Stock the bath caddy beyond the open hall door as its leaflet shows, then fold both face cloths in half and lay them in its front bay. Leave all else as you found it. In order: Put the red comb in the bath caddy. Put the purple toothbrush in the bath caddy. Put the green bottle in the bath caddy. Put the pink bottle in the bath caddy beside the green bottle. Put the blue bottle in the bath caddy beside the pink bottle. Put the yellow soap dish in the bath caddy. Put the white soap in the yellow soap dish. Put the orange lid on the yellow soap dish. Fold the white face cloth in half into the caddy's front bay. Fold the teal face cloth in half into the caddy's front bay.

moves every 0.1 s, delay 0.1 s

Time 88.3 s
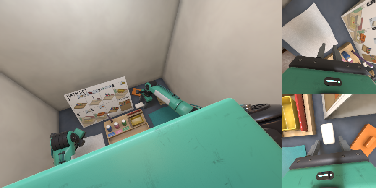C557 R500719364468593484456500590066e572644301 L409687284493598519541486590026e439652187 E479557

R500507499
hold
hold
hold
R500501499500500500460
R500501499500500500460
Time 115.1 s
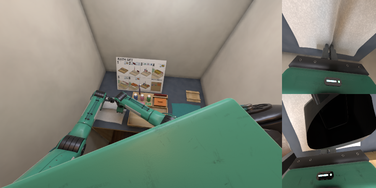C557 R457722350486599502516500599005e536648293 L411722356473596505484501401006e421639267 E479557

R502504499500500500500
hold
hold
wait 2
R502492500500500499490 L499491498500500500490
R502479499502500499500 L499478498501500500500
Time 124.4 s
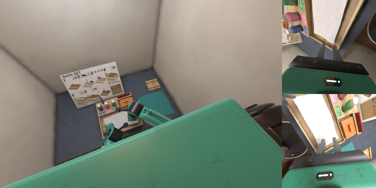C557 R475690333474593525494473596026e568653275 L441704303458584535532550419026e431654198 E479557

R498496502498502500500
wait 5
L500501499
hold
hold
B500501496
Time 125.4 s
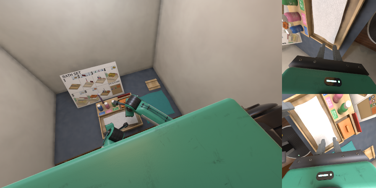C557 R473688334474594523497476597026e567653276 L441704303458584535532550419026e431654198 E479557

B500502486
B500504471
B500506457
B500508445
B500509434
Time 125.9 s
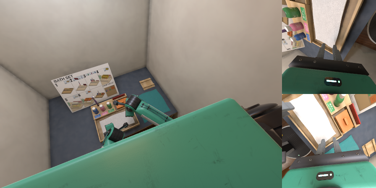C557 R473688334474594523497476597026e566653277 L440704303458584535532550419026e430654198 E479557

B500509427
B500510425
B500510427
B500510431
B500508438
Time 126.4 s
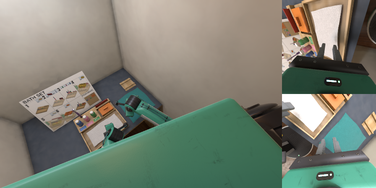C557 R473688334474594523497476597026e566653277 L440704303458584535532550419026e430654198 E479557

B499507449
B499505462
B500503477
hold
hold
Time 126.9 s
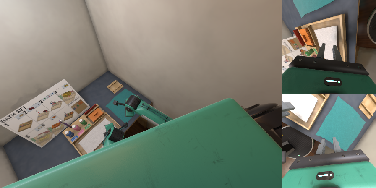C557 R473688334474594523497476597026e566653277 L440704303458583535532550419026e430654198 E479557

hold
hold
R499501500500500500522 L502500514499497493522
L505499530498493486500
L508497547496490479500
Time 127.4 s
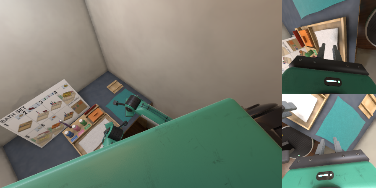C557 R473688335474594523497476597048e566653277 L441703309464588532540546420047e432655204 E479557

L511496555495488474500
L512494560495487472500
L512494557495487473500
L511494548496489477500
L508496534497492483500
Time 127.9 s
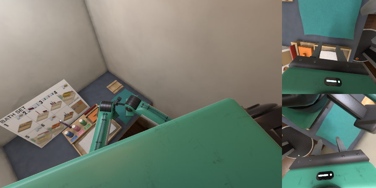C557 R473688334474594523497476597048e566653276 L448701336501598519570513430048e442653234 E479557

L504498519499496491500
hold
hold
hold
hold
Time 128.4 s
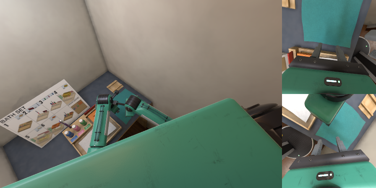C557 R473688334474594523497476597048e566653277 L449700342508598518574507433048e443652240 E479557

hold
R498500500 L498501500
L497501500
R498501500
hold
L499501500
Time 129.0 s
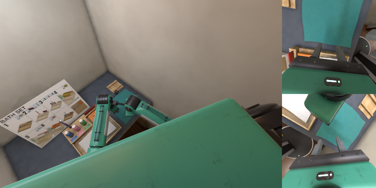C557 R472688334474594523497476597048e565653277 L448700342508598518574507433048e443652240 E479557

hold
L500502501500500499500
L502505506500499498500e489499506
L504510511500498496500e474497512
L502513512499497494500e465496515
L499512508498497495500e470495512
L498507504499498497500e483497507
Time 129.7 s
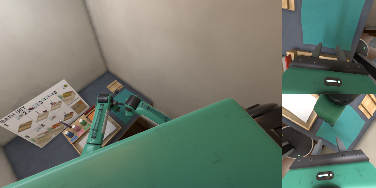C557 R472688334474594523497476597048e565653277 L450704346513598518576502435048e431651245 E479557

hold
hold
hold
hold
hold
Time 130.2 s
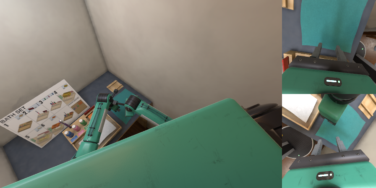C557 R472688334474594523497476597048e565653277 L450705346514597517577500436048e430650245 E479557

R499501501
R499503505501498498500
R499508513502496495500e493499507
R499514524504492492500e486499512
R499518534505489488500e481498517
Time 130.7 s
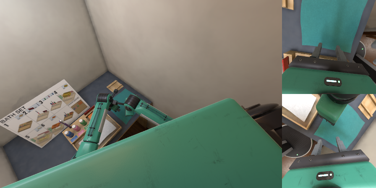C557 R472690338477594523492474596048e562653280 L450705346514597517577500436048e430650245 E479557

R501521542506485484500e477496524
R502522547506483482500e473493527
R504521550504481480500e471491529
R505518549503480479500e469488530
R507514546501480479500e470487529
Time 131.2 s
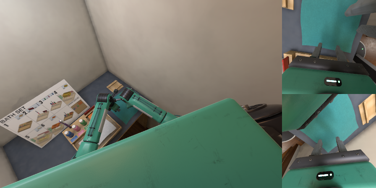C557 R474700361499596528456475586048e548649294 L450705346514597517577500436048e430650245 E479557

R507510542500481481500e472486526
R507507536499482482500e474486524
R506504529498485485500e479486520
R505502521498489488500e484489515
R503501513499493492500e490493509
